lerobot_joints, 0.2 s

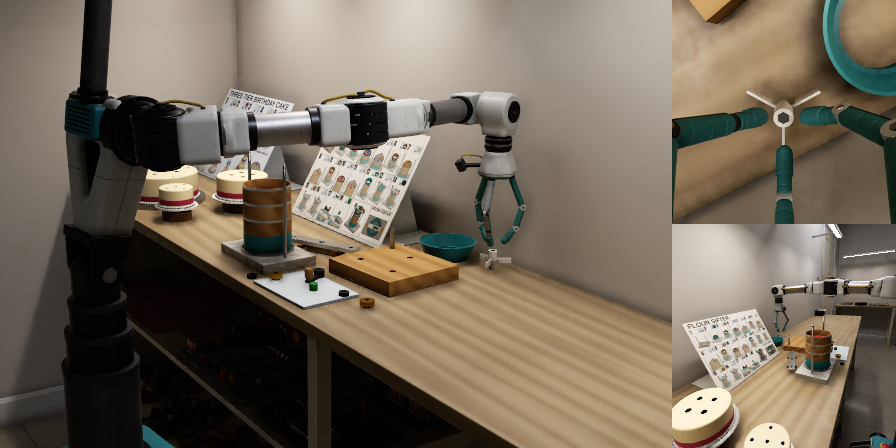R joints 101 31 -98 42 96 -88 -11, 778 -408 73, 0 0 -100, 93 38 0, 32, tips 0 -22 200, 19 11 200, -19 11 200. Torso joints 249. Base. Camera -807 -1788 674, 61 75 -26, 78 -63 0
{"j1.pos": 101.4, "j2.pos": 31.2, "j3.pos": -97.9, "j4.pos": 42.3, "j5.pos": 96.2, "j6.pos": -88.0, "j7.pos": -11.4, "grip.pos": 18, "thumb_x.pos": 0.0, "thumb_y.pos": -22.4, "thumb_z.pos": 199.5, "index_x.pos": 19.5, "index_y.pos": 11.0, "index_z.pos": 199.6, "middle_x.pos": -19.0, "middle_y.pos": 11.5, "middle_z.pos": 199.5, "t1.pos": 248.9, "forward.pos": 0.0, "left.pos": 0.0, "turn_left.pos": 0.0}

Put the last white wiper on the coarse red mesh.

{"j1.pos": 99.2, "j2.pos": 31.7, "j3.pos": -97.5, "j4.pos": 43.2, "j5.pos": 95.6, "j6.pos": -86.0, "j7.pos": -11.0, "grip.pos": 18, "thumb_x.pos": 0.0, "thumb_y.pos": -22.7, "thumb_z.pos": 199.3, "index_x.pos": 19.5, "index_y.pos": 11.4, "index_z.pos": 199.2, "middle_x.pos": -19.1, "middle_y.pos": 11.1, "middle_z.pos": 199.1, "t1.pos": 248.9, "forward.pos": 0.0, "left.pos": 0.0, "turn_left.pos": 0.0}
